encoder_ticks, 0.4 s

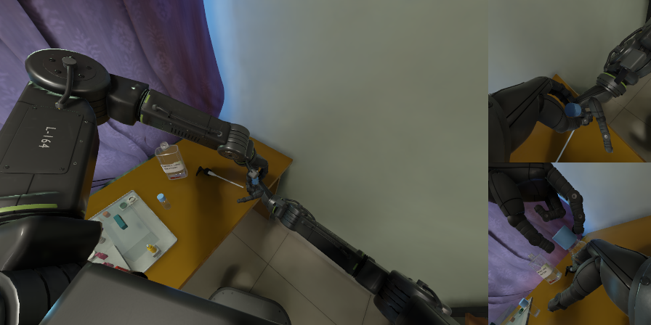R joints 30 22 -67 86 -5 12 126, 457 117 870, -20 98 -7, 98 20 5, 29, tips 13 -12 102, 14 29 53, 5 31 58, -8 28 51, -21 34 47. L joints 109 34 -126 116 69 -42 55, 466 69 927, -14 9 -99, -79 59 17, 29, tips 12 -18 104, 20 -60 105, 5 -60 105, -8 -34 53, -18 -33 48. Torso joints 729. Base. Head 14 49. Camera 129 20 1397, 64 16 -75, 25 -97 0
2386,2302,1282,3024,1988,2179,3480,29,13,-12,102,14,29,53,5,31,58,-8,28,51,-21,34,47,3283,2432,616,3364,2832,1575,2677,29,12,-18,104,20,-60,105,5,-60,105,-8,-34,53,-18,-33,48,729,0,0,2048,2212,2601

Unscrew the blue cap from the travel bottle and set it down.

2387,2303,1282,3027,1989,2177,3481,34,13,-12,102,14,33,47,5,35,51,-8,31,47,-18,38,46,3194,2454,727,3241,3246,1543,1662,30,12,-18,104,20,-60,105,5,-61,105,-8,-34,56,-18,-34,49,728,0,0,2048,2210,2601
